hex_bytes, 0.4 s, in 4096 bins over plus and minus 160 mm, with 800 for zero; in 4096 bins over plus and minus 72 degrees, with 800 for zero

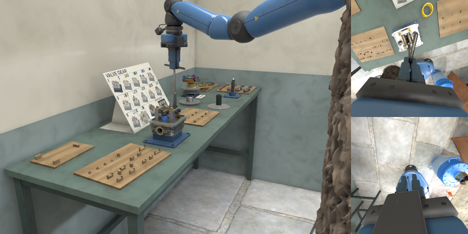R 777 388 1421, 0 100 0, 99 0 -12, 16. L -5 169 1224, 0 100 0, 83 0 57, 8. Base. Camera 484, 0 30 95, 100 0 0

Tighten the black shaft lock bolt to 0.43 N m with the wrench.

800800800800800800D738028008047FF7FF9F0FFF800800800
